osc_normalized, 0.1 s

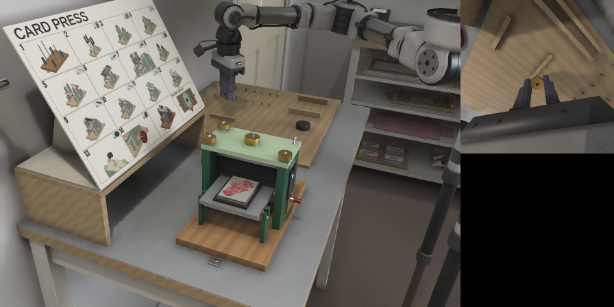R 785 -10 94, 0 -1 -100, 79 -61 0, 24. Base. Camera 357 1095 550, 30 -82 -48, -93 -37 4

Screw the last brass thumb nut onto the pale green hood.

[-0.055, 0.071, 0.024, 0.003, 0.006, 0.112, 0.78, 0.000, 0.000, 0.000]
